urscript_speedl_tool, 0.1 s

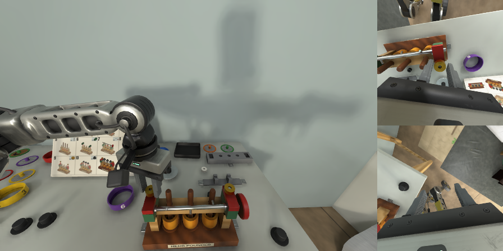R 419 327 85, 0 100 0, 73 0 -69, 69. L -100 293 223, 0 100 0, -94 0 33, 34. Base. Camera 478, 0 44 90, 100 0 0

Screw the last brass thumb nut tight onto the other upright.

speedl(in_tool([0.000, 0.000, 0.000, 0.00, 0.00, 0.00]), a=5) # right
rq_move(95) # right
speedl(in_tool([0.000, 0.000, 0.000, 0.01, 0.00, -2.01]), a=5) # left
rq_move(177) # left
set_base([0.000, 0.000, 0.00])
